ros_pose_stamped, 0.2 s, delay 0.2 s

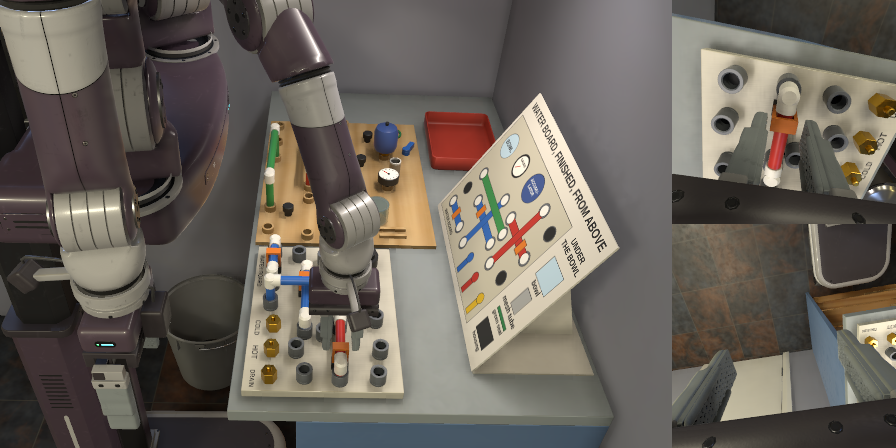R 94 -382 247, 0 0 -100, 0 100 0, 94. L 325 -182 80, 0 0 -100, -100 1 0, 32. Base. Camera 278 -832 828, 4 77 -63, 100 -2 4
right_pose: {position: {x: 0.0939, y: -0.3817, z: 0.2466}, orientation: {x: 0.000, y: -1.000, z: -0.001, w: 0.001}}
right_gripper: {position: 0.0940}
left_pose: {position: {x: 0.3252, y: -0.1820, z: 0.0800}, orientation: {x: -0.702, y: 0.712, z: 0.000, w: 0.000}}
left_gripper: {position: 0.0318}
base: {forward: 0.0000, left: 0.0000, turn_left: 0.000}

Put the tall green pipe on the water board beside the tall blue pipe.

right_pose: {position: {x: 0.0937, y: -0.3813, z: 0.2468}, orientation: {x: 0.000, y: -1.000, z: 0.000, w: 0.001}}
left_pose: {position: {x: 0.3111, y: -0.1280, z: 0.1135}, orientation: {x: -0.494, y: 0.870, z: 0.006, w: -0.001}}
base: {forward: 0.0001, left: 0.0000, turn_left: 0.000}
